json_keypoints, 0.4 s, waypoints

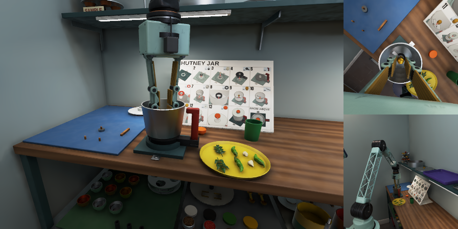R 727 -213 113, 1 0 -100, -52 -86 0, 30. Camera 416 180 266, 55 -78 -30, -81 -58 1
{"arm": {"points": [726.0, -212.8, 233.3, 739.9, -191.1, 113.4, 713.8, -234.3, 113.2]}}

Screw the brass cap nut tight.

{"arm": {"points": [727.4, -213.3, 233.4, 724.9, -188.1, 113.4, 730.0, -238.3, 113.4]}}
